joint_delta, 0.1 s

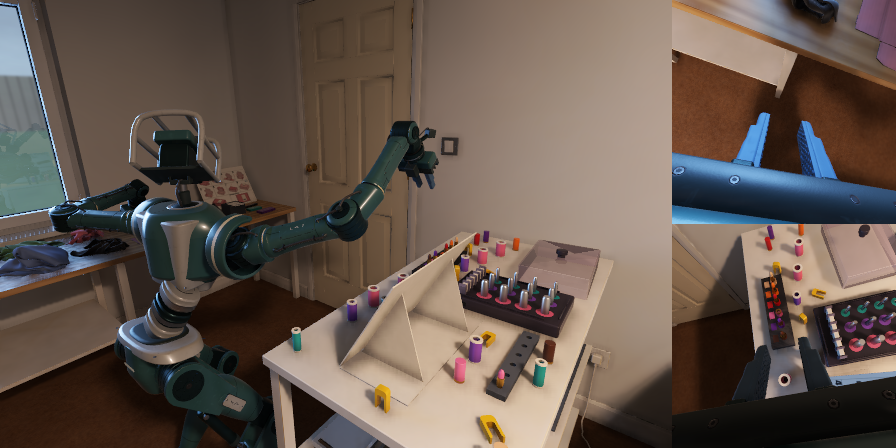R joints 132 66 -91 63 -92 92 0, 514 -549 375, 63 -4 -78, -7 -100 0, 33. L joints 83 132 -73 120 70 -93 -100, 145 649 139, -2 50 -86, 100 4 0, 33. Torso joints 252. Base. Camera -548 -1012 603, 76 58 -30, 60 -80 -3

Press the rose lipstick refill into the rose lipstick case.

R500500500501500500501500 L500500499500500501500500 B469474448
